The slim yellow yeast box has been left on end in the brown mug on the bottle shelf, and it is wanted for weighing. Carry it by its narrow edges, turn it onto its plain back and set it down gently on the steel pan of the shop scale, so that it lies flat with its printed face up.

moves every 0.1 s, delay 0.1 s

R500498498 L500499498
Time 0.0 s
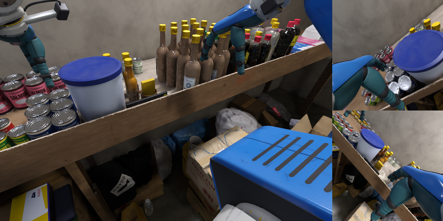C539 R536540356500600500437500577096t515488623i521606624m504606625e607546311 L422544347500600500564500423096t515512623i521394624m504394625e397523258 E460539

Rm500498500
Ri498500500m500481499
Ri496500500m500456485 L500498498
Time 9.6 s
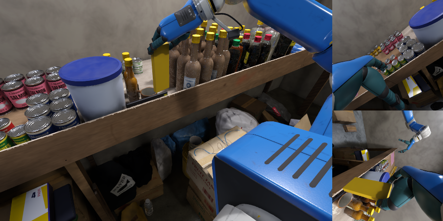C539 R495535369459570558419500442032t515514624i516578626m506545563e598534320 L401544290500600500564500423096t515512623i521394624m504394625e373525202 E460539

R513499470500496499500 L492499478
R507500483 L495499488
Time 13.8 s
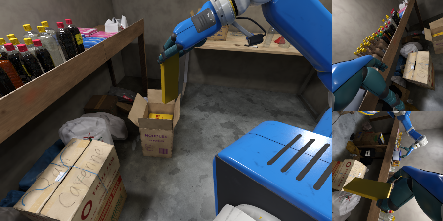C539 R502535355455571555423500437032t515514624i516578626m506545563e603544319 L397543278500600500564500423096t515512623i521394624m504394625e375525191 E460539

B518476426
B519474422
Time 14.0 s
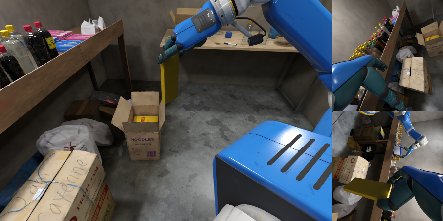C539 R502535354455571555423500437032t515514624i516578626m506545563e603544318 L397543278500600500564500423096t515512623i521394624m504394625e374525190 E460539

B520474420
B520473418
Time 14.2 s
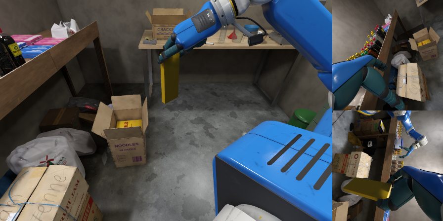C539 R502535354455571555423500437032t515514624i516578626m506545563e603544319 L397544278500600500564500423096t515512623i521394624m504394625e375525191 E460539

B521473416
B521473415
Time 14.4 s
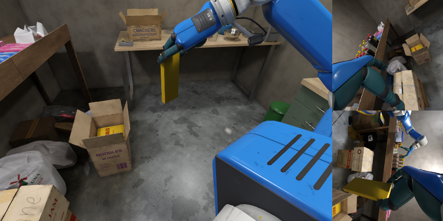C539 R502535354455571555423500437032t515514624i516578626m506545563e599544319 L397544278500600500564499423096t515512623i521394624m504394625e375525185 E460539

B521472413
B521472415
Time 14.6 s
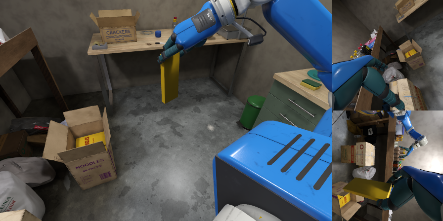C539 R502535354455571555423500437032t515514624i516578626m506545563e599544319 L397543278500600500564499423096t515512623i521394624m504394625e375525184 E460539

B521472415
B521472415
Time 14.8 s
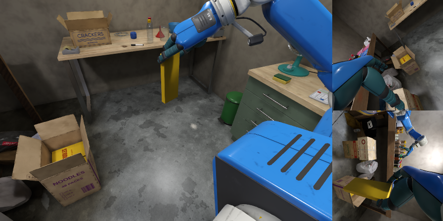C539 R502535354455571555423500437032t515514624i516578626m506545563e603544318 L397543278500600500564499423096t515512623i521394624m504394625e374525190 E460539

B520473417
B520474419
